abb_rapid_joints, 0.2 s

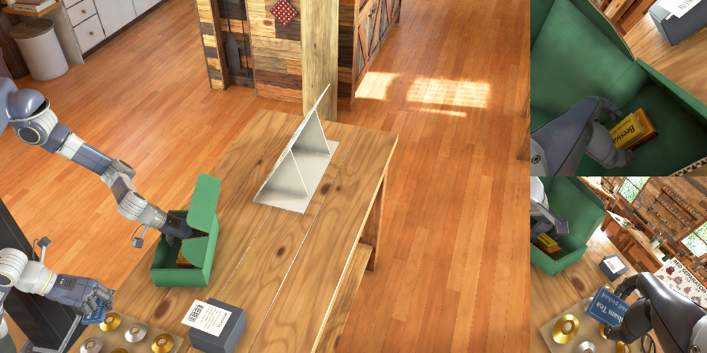R joints 60 30 -46 124 35 -95 0, 450 -255 172, 14 3 -99, 97 17 15, 51, tips 15 9 125, 24 74 125, 6 75 125, -10 43 56, -22 42 51. L joints 8 42 -55 81 -1 -89 48, 562 62 45, 0 18 -98, -99 -11 -2, 65, tips 15 -7 124, 23 -87 126, 7 -87 125, -10 -41 63, -21 -39 58. Torso joints 565. Base. Camera 1087 -815 1169, -20 72 -66, 98 19 -9
T_ROB_R: MoveAbsJ [60.2,30.1,-46.3,124.0,34.9,-94.9,0.1], vmax, fine, tool0;
T_ROB_R: g_MoveTo 50.6;
T_ROB_R: Set_thumb [15.2,9.0,124.6];
T_ROB_R: Set_index [24.0,74.5,125.5];
T_ROB_R: Set_middle [6.1,74.7,125.0];
T_ROB_R: Set_ring [-10.0,42.8,55.6];
T_ROB_R: Set_little [-21.7,41.7,50.9];
T_ROB_L: MoveAbsJ [8.0,42.0,-55.4,81.2,-1.3,-88.6,47.8], vmax, fine, tool0;
T_ROB_L: g_MoveTo 65.2;
T_ROB_L: Set_thumb [14.5,-6.9,124.2];
T_ROB_L: Set_index [23.4,-86.9,125.7];
T_ROB_L: Set_middle [6.7,-87.3,125.2];
T_ROB_L: Set_ring [-10.0,-40.7,63.1];
T_ROB_L: Set_little [-21.3,-38.9,57.5];
Set_torso [565.3];
Set_base [0.0,0.0,0.0];

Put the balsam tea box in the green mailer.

T_ROB_R: g_MoveTo 35.8;
T_ROB_R: Set_thumb [15.7,25.8,123.4];
T_ROB_R: Set_index [22.8,66.7,123.6];
T_ROB_R: Set_middle [5.8,67.3,123.3];
T_ROB_R: Set_ring [-10.1,43.1,55.1];
T_ROB_R: Set_little [-21.1,41.2,51.3];
T_ROB_L: MoveAbsJ [7.8,42.9,-54.8,82.2,-0.8,-90.2,47.3], vmax, fine, tool0;
T_ROB_L: g_MoveTo 65.5;
T_ROB_L: Set_thumb [14.6,-7.0,124.3];
T_ROB_L: Set_index [23.4,-87.2,125.7];
T_ROB_L: Set_middle [6.7,-87.5,124.9];
T_ROB_L: Set_ring [-10.0,-40.8,65.1];
T_ROB_L: Set_little [-20.7,-38.9,58.7];
Set_base [0.1,-0.2,0.0];
